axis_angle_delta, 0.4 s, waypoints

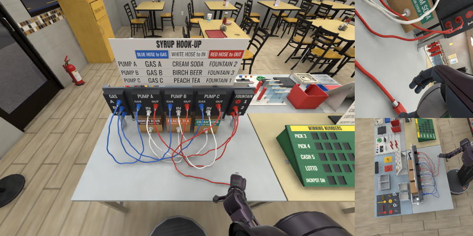R 275 -326 58, 0 -41 -91, 91 -37 17, 43, tips 13 11 104, 20 67 105, 5 67 105, -9 34 56, -18 33 50. Base. Head -9 49. Camera 126 -14 774, 65 -10 -75, -15 -99 0

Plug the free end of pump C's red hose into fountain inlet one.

position: 0.1 0.0 -0.2; rotation: 0.82 0.29 0.49 0.1; gripper: 4.3; thumb: 0.0 0.0 0.0; index: 0.0 0.1 0.0; middle: 0.0 0.0 0.0; ring: 0.0 0.0 -0.1; little: 0.0 0.0 0.0
base: 0.0 0.1 0.0
head: 0.0 -0.1
